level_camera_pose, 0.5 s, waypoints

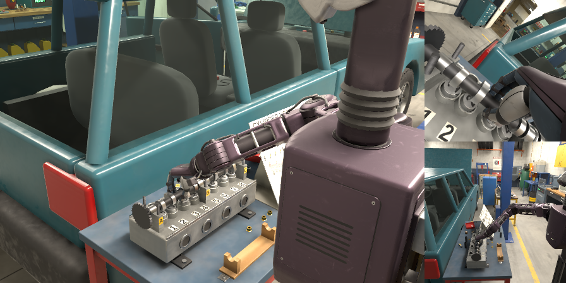R -84 605 977, -14 98 12, -75 -18 63, 18, tips 13 24 105, 20 54 106, 6 54 106, -9 34 55, -18 33 50. Base. Camera 1559, 1 41 91, 100 -2 0
R479651494486598512425482563018t500500500i500500500m500500500r500500500l500500500 B500500500

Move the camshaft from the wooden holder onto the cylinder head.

R479651495504600497423505564000t501515495i498490497m499490496r500500496l501501497
